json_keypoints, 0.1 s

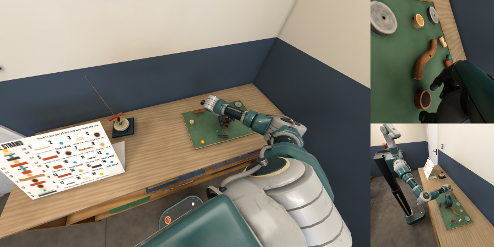R 396 -477 40, -42 -5 -91, 12 -99 0, 25, tips 15 19 125, 15 74 125, 6 44 74, -10 40 66, -22 39 59. Base. Head -28 55. Camera 117 -39 688, 51 -26 -82, -46 -89 0
{"arm": {"points": [446.3, -471.1, 148.6, 393.3, -454.6, 39.9, 398.6, -499.0, 39.7], "thumb": [14.7, 19.4, 124.7], "index": [15.0, 74.3, 125.1], "middle": [6.5, 43.9, 74.4], "ring": [-9.7, 40.0, 65.8], "little": [-21.6, 39.5, 59.1]}, "base": [0.0, 0.0, 0.000], "head": [-0.481, 0.955]}

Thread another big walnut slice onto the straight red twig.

{"arm": {"points": [444.5, -472.9, 143.5, 391.5, -456.5, 34.8, 396.7, -500.6, 34.7], "thumb": [14.8, 19.2, 124.7], "index": [14.9, 74.4, 125.5], "middle": [6.4, 43.5, 74.0], "ring": [-9.8, 40.5, 64.9], "little": [-21.4, 39.4, 59.1]}, "base": [-0.1, -0.1, 0.000], "head": [-0.480, 0.955]}
